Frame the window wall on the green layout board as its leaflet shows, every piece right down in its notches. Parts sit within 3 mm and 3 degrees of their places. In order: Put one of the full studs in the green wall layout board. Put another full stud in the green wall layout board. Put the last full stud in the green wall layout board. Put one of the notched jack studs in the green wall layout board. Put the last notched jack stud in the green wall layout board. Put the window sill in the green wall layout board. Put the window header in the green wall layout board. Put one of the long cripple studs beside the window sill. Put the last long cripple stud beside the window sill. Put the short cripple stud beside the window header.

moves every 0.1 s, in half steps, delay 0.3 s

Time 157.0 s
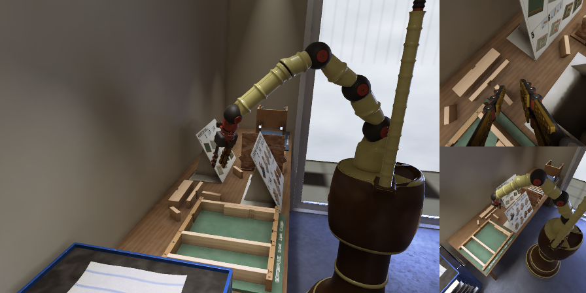C517 R499627603480590539589500545034e599505586

R502496603522534505500
R512498600521534502500
R521502600521534502500
R532506596521534502500
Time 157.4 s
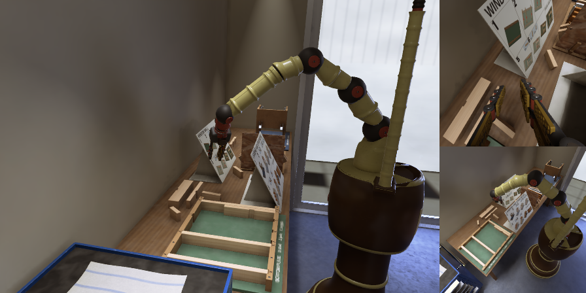C517 R496625621486585552597501525034e595509590

R539512594520532500500
R538518585520532498500
R531522576519530497500
R519522553513522499500
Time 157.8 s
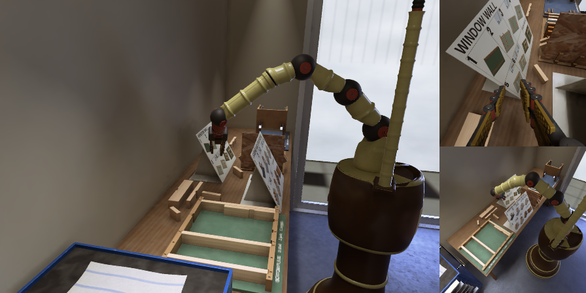C517 R499626641499577564600500502034e590516596

R511516537509514499500
R506506518
R504500506503502499500
hold
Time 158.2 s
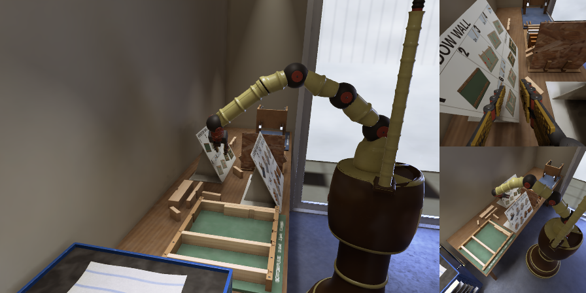C517 R504631657514569571598500481034e583526602

hold
hold
B499502500
B498507500
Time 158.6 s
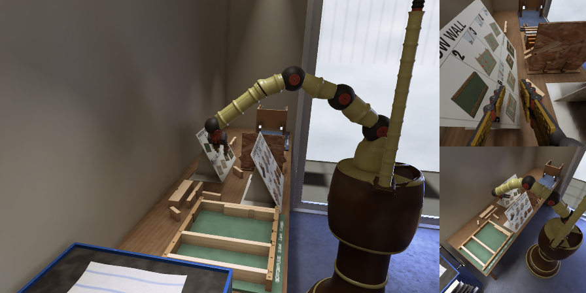C517 R505632658516567572598500479034e583528602

B496515500
B493524500
B491532500
B489539500
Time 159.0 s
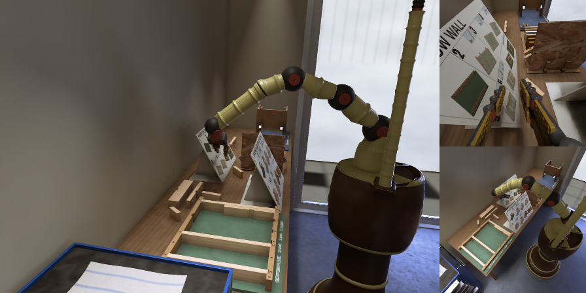C517 R504632657516567572598500479034e582528601

B487545500
B485550500
B485554500
B484556500
